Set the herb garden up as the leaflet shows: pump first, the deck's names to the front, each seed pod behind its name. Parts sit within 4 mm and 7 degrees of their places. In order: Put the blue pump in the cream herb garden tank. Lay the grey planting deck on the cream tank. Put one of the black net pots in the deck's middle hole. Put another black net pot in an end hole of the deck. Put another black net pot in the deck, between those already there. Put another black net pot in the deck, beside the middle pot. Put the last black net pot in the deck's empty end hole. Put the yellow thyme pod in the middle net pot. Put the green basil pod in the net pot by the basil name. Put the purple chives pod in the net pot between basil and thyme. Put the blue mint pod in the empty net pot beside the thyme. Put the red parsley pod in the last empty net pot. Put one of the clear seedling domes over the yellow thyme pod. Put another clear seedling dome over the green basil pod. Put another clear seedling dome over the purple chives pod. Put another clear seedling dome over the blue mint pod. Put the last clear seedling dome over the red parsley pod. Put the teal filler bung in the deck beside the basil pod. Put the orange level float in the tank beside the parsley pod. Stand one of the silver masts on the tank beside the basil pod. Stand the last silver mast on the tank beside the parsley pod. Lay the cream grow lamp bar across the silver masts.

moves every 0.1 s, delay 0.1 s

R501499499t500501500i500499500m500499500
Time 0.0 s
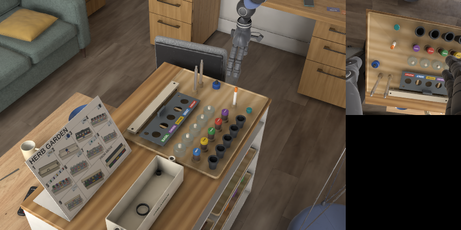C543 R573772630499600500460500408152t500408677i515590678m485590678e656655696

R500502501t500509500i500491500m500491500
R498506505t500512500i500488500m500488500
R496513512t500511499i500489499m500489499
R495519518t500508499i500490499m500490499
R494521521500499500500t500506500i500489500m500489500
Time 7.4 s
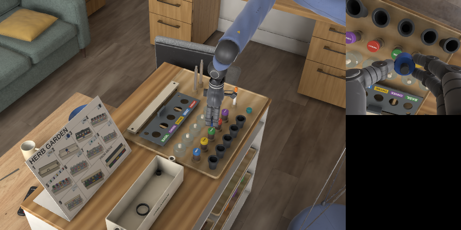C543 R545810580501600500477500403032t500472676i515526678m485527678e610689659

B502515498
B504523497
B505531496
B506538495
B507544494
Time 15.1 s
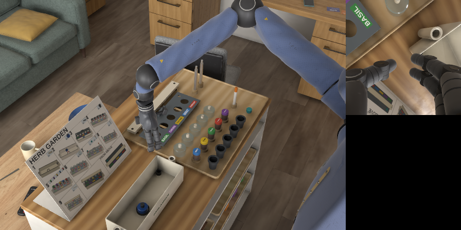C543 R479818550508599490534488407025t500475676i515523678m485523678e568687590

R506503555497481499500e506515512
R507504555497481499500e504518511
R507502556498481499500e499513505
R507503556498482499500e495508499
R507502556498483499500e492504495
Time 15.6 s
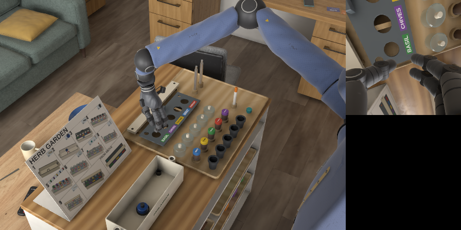C543 R482821584515598487566480428025t500475676i515523678m485523678e573693596

R507502555498484499500e490512496
R507503555499485499500e489518497
R507507552499487499500
R505506547499489500500
R504507533500493500500
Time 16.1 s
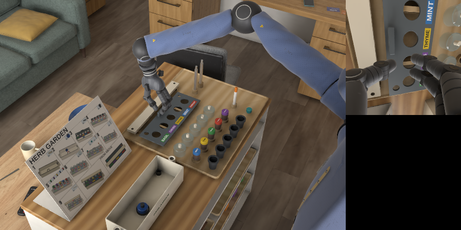C543 R485824613520597487583476449025t500475676i515523678m485523678e570697595

R503506519
R502503507
R501500501
hold
hold
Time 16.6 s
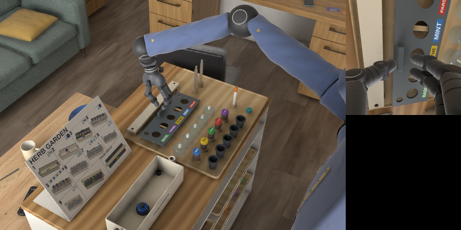C543 R486826621521597488585476453025t500475676i515523678m485523678e568700594

hold
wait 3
R501503498
R502508498
R502515499
R501518499t500504500i500496500m500496500
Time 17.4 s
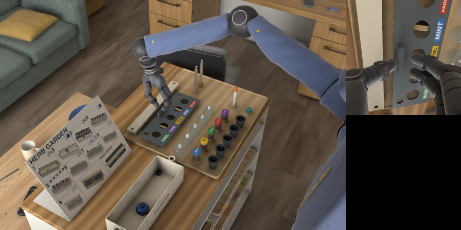C543 R486828621521597488585476452025t500475676i515523678m485523678e567702595

R501516499
R501509499t500505500i500495500m500495500
R501504498t500505500i500496500m500495500
Rt500504500i500496500m500496500
Rt500505500i500495500m500495500
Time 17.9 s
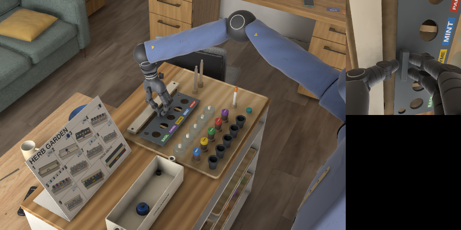C543 R486836621521597488585476452014t500481676i515518678m485518678e567706595

Rt500505500i500495500m500495500
R501497499t500504499i500497499m500496499
R501492499t500513493i500490495m500490495
R501484498t500522488i500483492m500483492
R500469496t500524487i500481491m500481491
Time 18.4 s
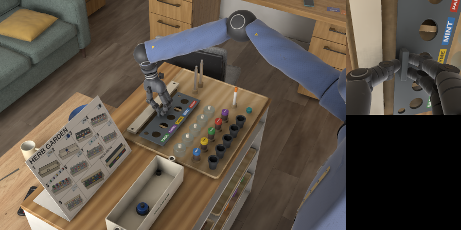C543 R486835621521597488585476452009t500484677i515516678m485515678e567706595

R500457493
R498448487i500481492
R497449479
R494457468
R493468458
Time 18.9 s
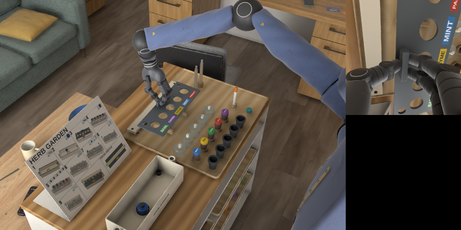C543 R486816618520597489585477452006t500485676i515514677m485514677e570692594

R491482450
R491492447
R490499446
R490501446
R490501444
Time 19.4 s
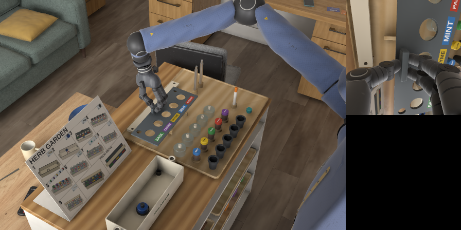C543 R481806591520597489585477452006t500485676i515514677m485514677e569685590

R490501445
R490501446
R491502446
R490501446
R490501445e479505479
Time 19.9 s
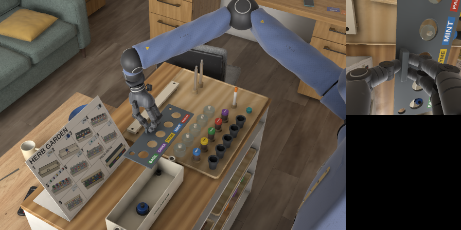C543 R476807563520597489585477452006t500485676i515514677m485514677e563687584

R490501445
R490501445e479500474
R490501446e478497470
R490501446e478500470
R490502445
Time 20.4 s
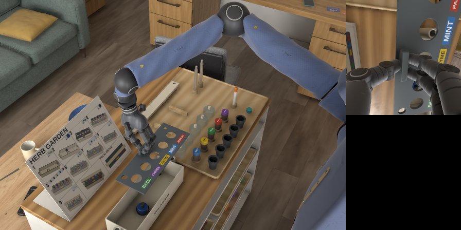C543 R470809534521597489585476452006t500485676i515514677m485514677e554686572

R490504446
R490505450
R492507455
R495508468
R497508482
